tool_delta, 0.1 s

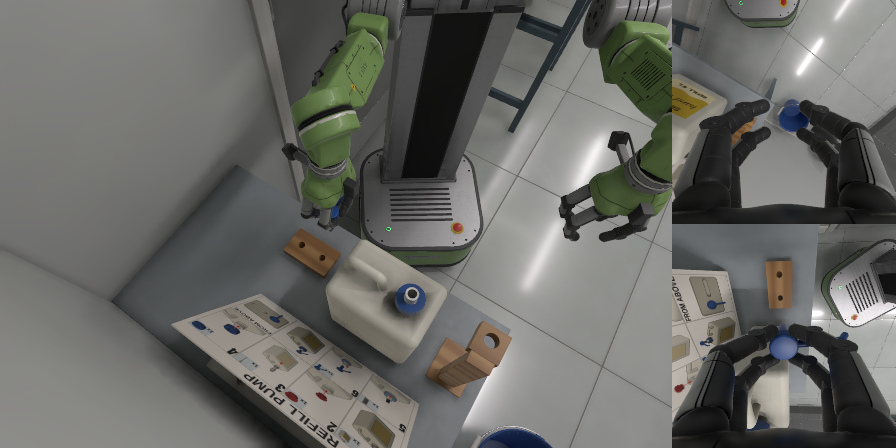R -37 685 352, -3 100 -4, 57 4 82, 10, tips 19 -13 146, 18 13 145, -18 12 146, -18 -12 146. L 390 628 290, 0 100 0, 100 0 -4, 32, tips 18 24 147, 18 -24 147, -18 -24 147, -18 24 147. Base. Camera 1657, -3 90 43, 100 4 0

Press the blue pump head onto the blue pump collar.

R466499457498500500490t500504498i500492497m500493497r500508497 L500500500500500500501i500500501m500500500r500500500 B500500500
